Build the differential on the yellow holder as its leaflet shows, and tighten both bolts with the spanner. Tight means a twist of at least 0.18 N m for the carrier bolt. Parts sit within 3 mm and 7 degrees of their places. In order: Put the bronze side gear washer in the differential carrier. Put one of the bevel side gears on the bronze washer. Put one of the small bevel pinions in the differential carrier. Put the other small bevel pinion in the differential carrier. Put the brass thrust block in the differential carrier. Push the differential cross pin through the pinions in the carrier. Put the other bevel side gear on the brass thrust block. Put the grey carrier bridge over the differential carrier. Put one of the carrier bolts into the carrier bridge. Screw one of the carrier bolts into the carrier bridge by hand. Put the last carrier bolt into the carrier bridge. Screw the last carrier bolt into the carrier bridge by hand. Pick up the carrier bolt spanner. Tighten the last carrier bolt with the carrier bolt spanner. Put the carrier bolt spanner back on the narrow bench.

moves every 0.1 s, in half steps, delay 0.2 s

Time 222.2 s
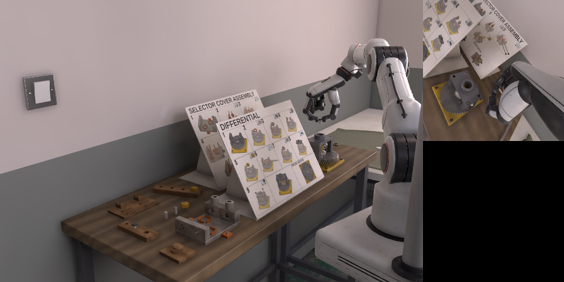C517 R606615677500600500402500517000t526551654i526581656m509564589r486561579l469560572e626546574

R499504490501500503500
R499512481501500507500
R500518470503500511500
R499524465505500512500
R497524471502500508500
R497518485500500504500
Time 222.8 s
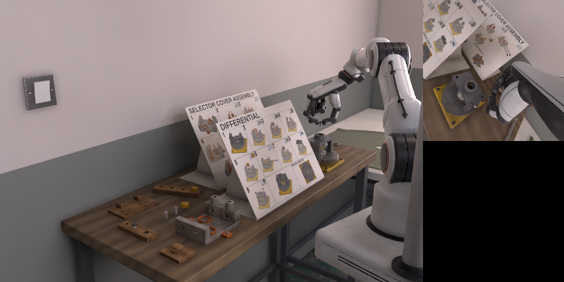C517 R605619673494600502402494517000t526551654i526581656m509564589r486561579l469560572e628540569

R498512492
R500506496
hold
hold
hold
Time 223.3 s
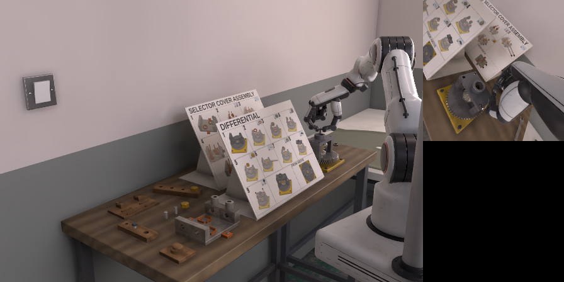C517 R605623670491600502402491517000t526551654i526581656m509564589r486561579l469560572e628539569

R499500497
R499504497502498501500
R499508497
R500508496t499504499
R499508497
R499508497
